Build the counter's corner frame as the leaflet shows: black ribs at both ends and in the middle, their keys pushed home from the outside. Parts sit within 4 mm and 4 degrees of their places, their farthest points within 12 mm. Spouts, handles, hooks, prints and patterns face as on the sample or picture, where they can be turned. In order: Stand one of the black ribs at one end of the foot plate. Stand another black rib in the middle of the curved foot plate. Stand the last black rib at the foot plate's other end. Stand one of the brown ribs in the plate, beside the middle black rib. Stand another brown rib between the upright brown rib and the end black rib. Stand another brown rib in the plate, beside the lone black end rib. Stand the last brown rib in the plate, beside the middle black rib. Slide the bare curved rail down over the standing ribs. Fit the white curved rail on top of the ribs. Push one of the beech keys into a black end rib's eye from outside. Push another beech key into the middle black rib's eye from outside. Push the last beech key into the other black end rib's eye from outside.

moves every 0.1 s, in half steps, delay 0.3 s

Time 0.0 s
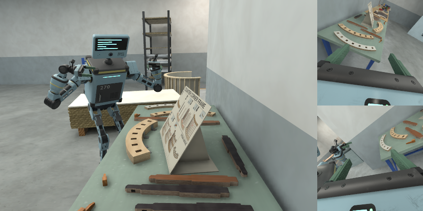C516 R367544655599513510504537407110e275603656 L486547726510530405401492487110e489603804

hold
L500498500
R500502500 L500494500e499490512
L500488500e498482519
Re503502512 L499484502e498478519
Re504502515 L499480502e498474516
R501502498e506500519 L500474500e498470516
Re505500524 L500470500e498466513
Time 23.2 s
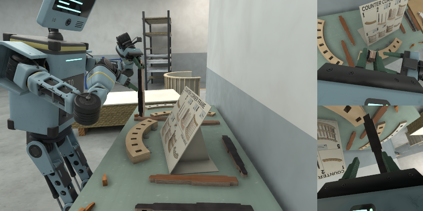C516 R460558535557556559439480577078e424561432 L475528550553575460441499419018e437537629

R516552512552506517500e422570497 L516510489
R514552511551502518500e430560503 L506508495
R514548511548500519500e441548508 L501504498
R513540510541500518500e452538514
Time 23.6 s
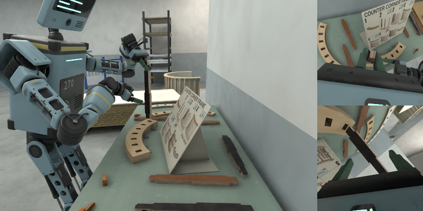C516 R464570538556537574449444566100e408578429 L483530545554575461442500419018e439538625

R510526507530500513500e470522513
R505518504518500506500
R502510501508500503500
hold
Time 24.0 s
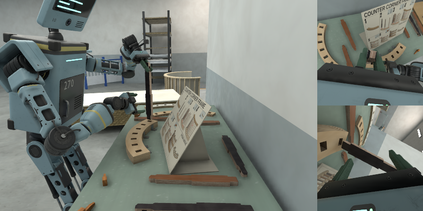C516 R467579540552518583460419543100e397586431 L484531545554574461442500419018e439538625

hold
hold
L499502502
hold
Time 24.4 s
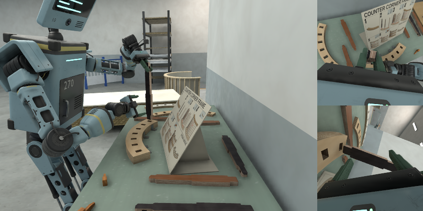C516 R468581541552514584462416538100e397587431 L484531545554574461442500419018e439538625

L499504502
L499504502
L497506500
L497506500
L499508502
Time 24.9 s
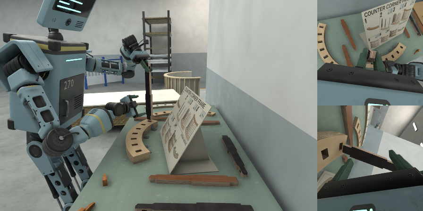C516 R468581541552515584462416538100e397587431 L484532545554574461442500419018e438539625

L499510502
L500512500
L500514500
L500512500
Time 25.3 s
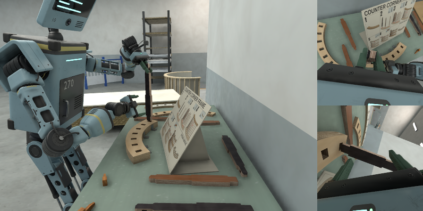C516 R468581541552515584462416538100e397587431 L483534545554574461442500419018e438540626

L500510500
L500508500
hold
hold
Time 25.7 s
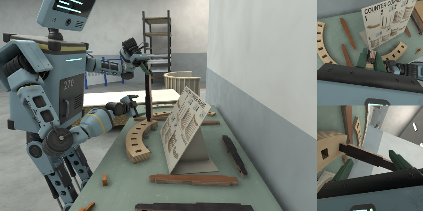C516 R468581541552515584462416538100e397587431 L483536545555574461442500419018e437541626

L500510500
L500516500
L500524500
L500530500
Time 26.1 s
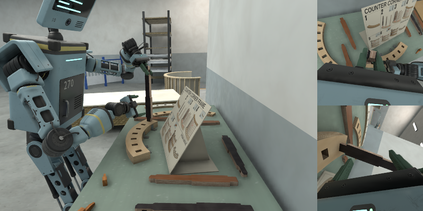C516 R467581541552515584462416538100e397587431 L483536545555574461442500419018e437542627

L500534500
L501534498
L501528498
L500526500
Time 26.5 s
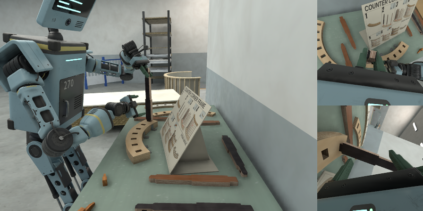C516 R467581541552515584462416538100e397587431 L483541545555574461442500419018e435544628

hold
hold
hold
hold
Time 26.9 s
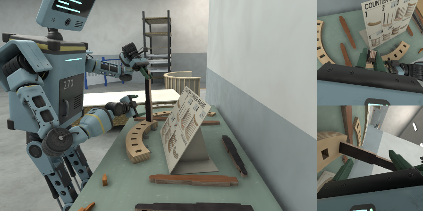C516 R467581541552515584462416538100e397587431 L483542545555573461442500419018e434545628

L503520500
L503516500
L503510500
L503504500500500503526
hold
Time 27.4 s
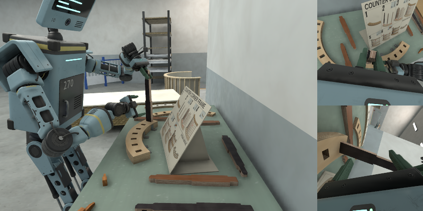C516 R467581541552515584462416538100e397587431 L483542545555573461442500419018e435545628

hold
hold
L497498500
L495492504
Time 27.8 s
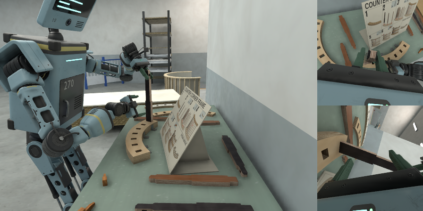C516 R468581541552515584462416538100e397587431 L483542545554574461442500419042e435545628

L492484507
L483470512
L476458522500500497500
L475452536498498496500
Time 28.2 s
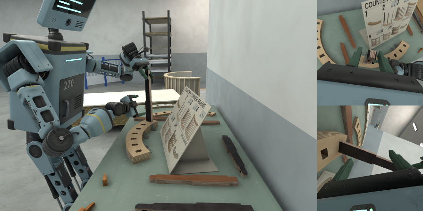C516 R468581541552514584462416538100e397587431 L482541546554574461442500419044e435544628

L479456552498496496500
L486464569496496495500
L493474582496494495500
L498480593495492494500e436498569
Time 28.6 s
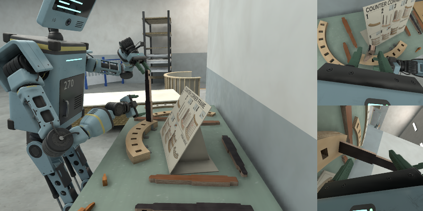C516 R468581541552514584462416538100e397587431 L477532552556573461443500418044e433539634

L501484596495492494500
L501486588495492494500
L501486576496494492500
L499492554498496496500
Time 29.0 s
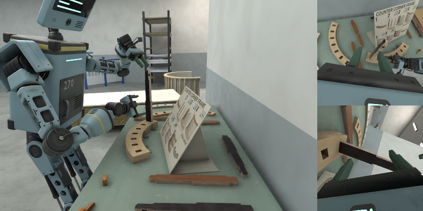C516 R468581541552515584462416538100e397587431 L476526570562568461447500415044e419538649

L500496533498496499500
L504500515
L502502504
L500500500
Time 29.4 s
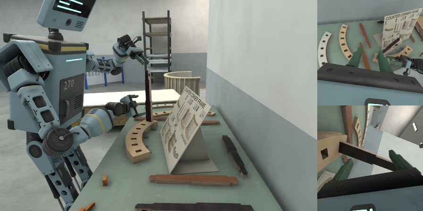C516 R467581541552515584462416538100e397587431 L475523585566565462450500413044e406535658

hold
B501499500
B504495500
B510488500
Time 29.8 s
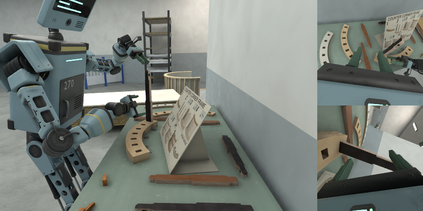C516 R468581541552515584462416538100e397587431 L475523586567564462451500413044e406535658

B517480500
L505502494 B523474500
B526471501
B525471501
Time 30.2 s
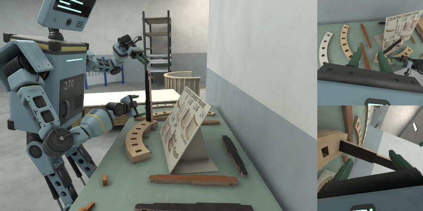C516 R470581538552515584462416539100e400587426 L477523583567564462451500413044e409535653

B522474500
B517480500
B511488500
hold
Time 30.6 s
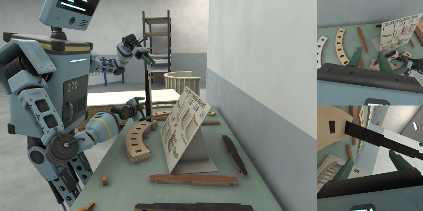C516 R480581524552515584462416538100e410587413 L488523569567565463451500413044e419535640

hold
hold
hold
hold
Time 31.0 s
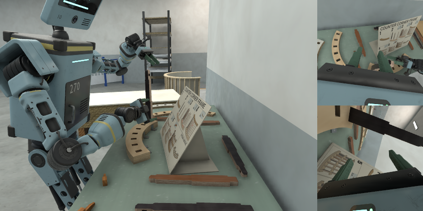C516 R484581519552515584462416538100e413587409 L492523564567565463451500413044e422535636

hold
hold
hold
hold
